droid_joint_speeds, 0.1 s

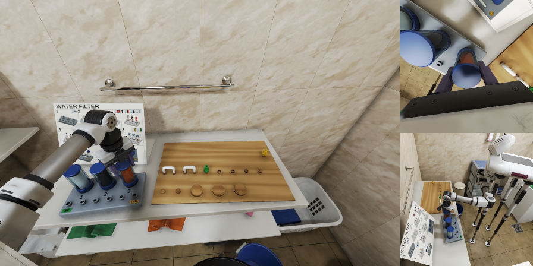R joints -109 93 84 101 86 96 115, 505 436 941, 0 0 -100, 96 -29 0, 56. Torso joints 624. Base. Head 20 39. Camera 250 30 1426, 73 27 -63, 34 -94 0

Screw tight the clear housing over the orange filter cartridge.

[0.00, -0.02, -0.01, 0.00, 0.02, 0.02, 1.54, 0.57, 0.000, 0.000, 0.000, 0.00, 0.00, 0.00]
